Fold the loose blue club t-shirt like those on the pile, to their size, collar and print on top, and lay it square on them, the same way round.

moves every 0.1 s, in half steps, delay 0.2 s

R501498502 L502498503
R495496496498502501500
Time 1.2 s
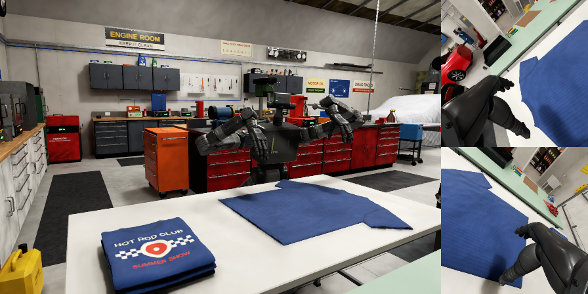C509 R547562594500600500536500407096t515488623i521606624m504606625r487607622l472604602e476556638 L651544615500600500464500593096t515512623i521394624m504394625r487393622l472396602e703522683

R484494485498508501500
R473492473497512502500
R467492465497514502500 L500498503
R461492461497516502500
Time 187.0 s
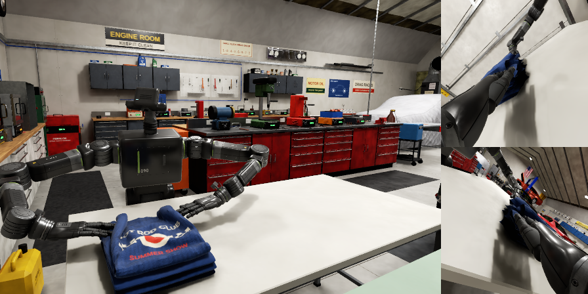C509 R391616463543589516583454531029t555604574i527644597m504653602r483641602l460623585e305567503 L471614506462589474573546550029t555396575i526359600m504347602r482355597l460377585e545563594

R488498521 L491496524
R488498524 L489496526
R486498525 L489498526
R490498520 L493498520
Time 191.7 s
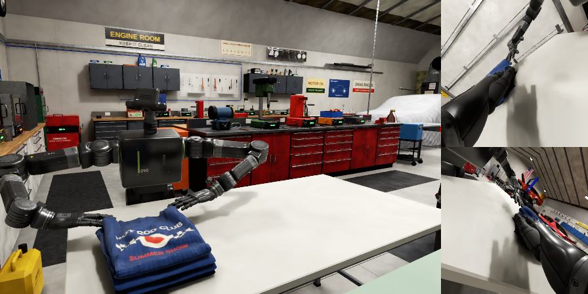C509 R382615479543589516583454531029t555604574i527644597m504653602r483642602l460623585e294561515 L464613522462589474573546550029t555396575i526359600m504347602r482355597l460377585e546559604

R483486510 L498488521
R479480508 L507480522
R474470505 L512470526
R471462501 L516462525
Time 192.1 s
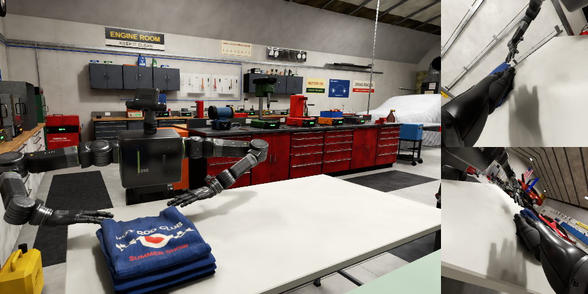C509 R379613481543589516583454531029t555604574i527644597m504653602r483642602l460623585e292559518 L464611526462589474573546550029t555396575i526359600m504347602r482355597l460377585e546558608

R476456501 L515456521
R482454499 L515454514
R494452495 L512454503
R503454488 L510456490
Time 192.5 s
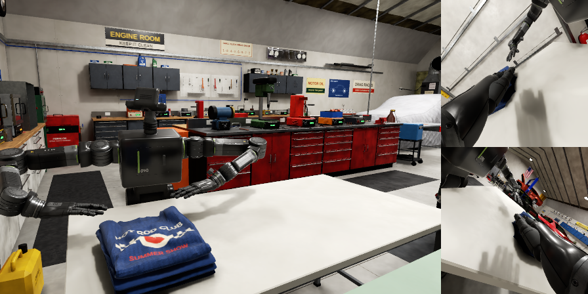C509 R374604481543589516583454531029t555604574i527644597m504653602r483642602l460623585e290556522 L467603531462589474573546550029t555396575i526359600m504347602r482355597l460377585e545556617

R512450476 L512454476
R517448465501500502500 L515452464
R521446457500500503500 L518448454502500499500e504478465
R523446453 L521448447e504476458
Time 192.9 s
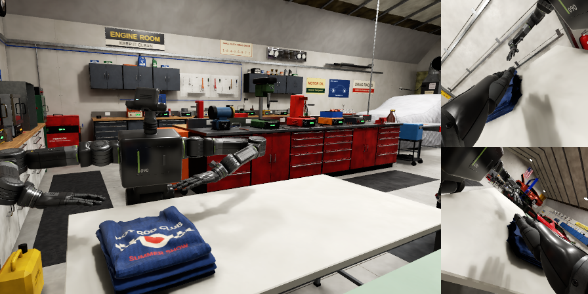C509 R375596477543589516583454531029t555604574i527644597m504653602r483642602l460623585e290556521 L469594528462589474573546550029t555396575i526359600m504347602r482355597l460377585e545554616

R525446449498500501500e532500452 L523450443502500499500e502476456
R526450448500500503500 L523454443502500499500
R526450448 L523454443500500497500
R526458451498500501500 L521458445
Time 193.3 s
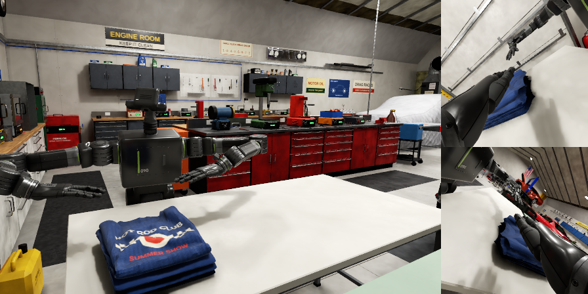C509 R380584466541590516584456532029t555604574i527644597m504653602r483642602l460623585e298557510 L474583515463590475574544551029t555396575i526359600m504347602r482355597l460377585e546549606

R526462454498500501500 L519462449
R528464457 L518466450500500497500
R531464457498500501500 L515468449
R535466459497500502500 L514468448e491480454
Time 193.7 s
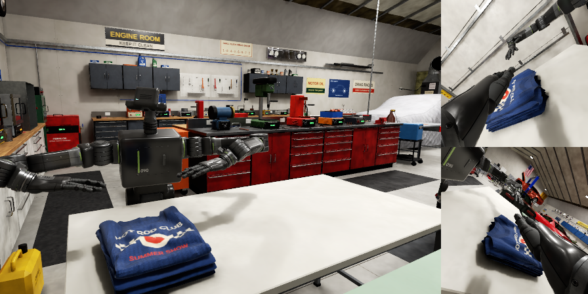C509 R385577456541590516584456532029t555604574i527644597m504653602r483642602l460623585e304558502 L478576505464590476574543551029t555396575i526359600m504347602r482355597l460377585e546547598

R538470460e549484462 L512470446
R540470460 L513472443
R542472459500500503500 L510474443500500497500
R546476458 L509476441
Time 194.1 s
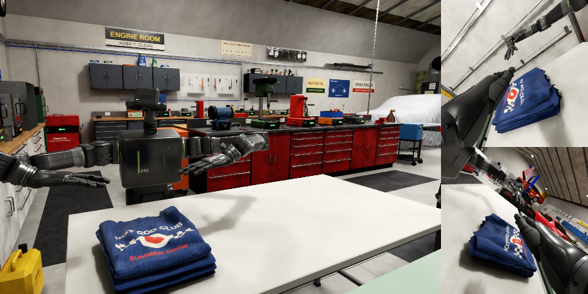C509 R393570446540591515585458532029t555604574i527644597m504653602r483642602l460623585e317555492 L481570492465591476575542551029t555396575i526359600m504347602r482355597l460377585e543543586

R548478457 L509476438
R545480460498502501500 L509480441
R529486476 L504488465502500499500
L500494490
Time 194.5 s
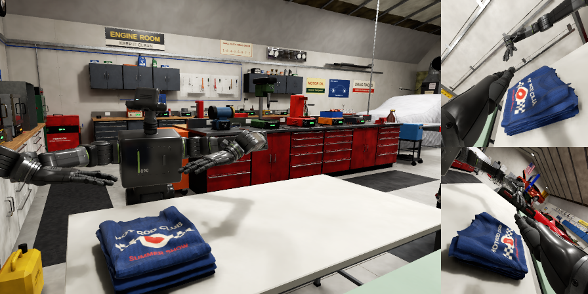C509 R402566438539591515585459532029t555604574i527644597m504653602r483642602l460623585e327553486 L483566480466591477575541551029t555396575i526359600m504347602r482355597l460377585e540542577

hold
L501496504
hold
R500500503498502501500 L502498503500496500500e501492504
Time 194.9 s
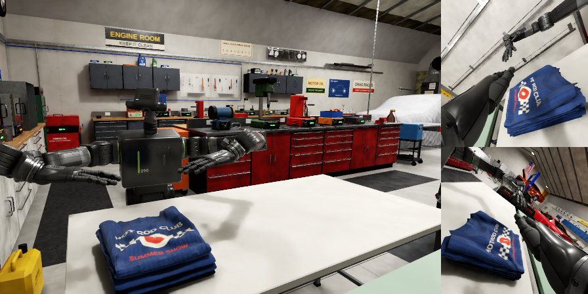C509 R404565436538591514586459532029t555604574i527644597m504653602r483642602l460623585e333551484 L483565477466591478576540551029t555396575i526359600m504347602r482355597l460377585e538541572

R498498504500506503500 L500498507502492499500e502486509
R494494509501512504500 L498496511503488498500
R491494512502516506500 L496494515504484499500
R490496513502518506500e468490514 L497494517506482498500
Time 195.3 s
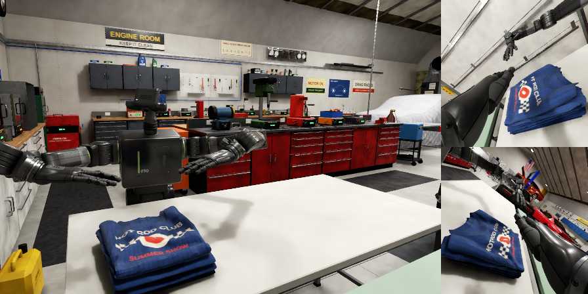C509 R404565436537592513588461528029t555604574i527644597m504653602r483642602l460623585e330551485 L483565478468592477573539556029t555396575i526359600m504347602r482355597l460377585e539539574

R490496513502518506500 L497494517506482498500
R490494513502520506500 L497496517508480497500
R488494514503522508500 L499496518508478497500
R486494515503524508500 L499494518508476497500
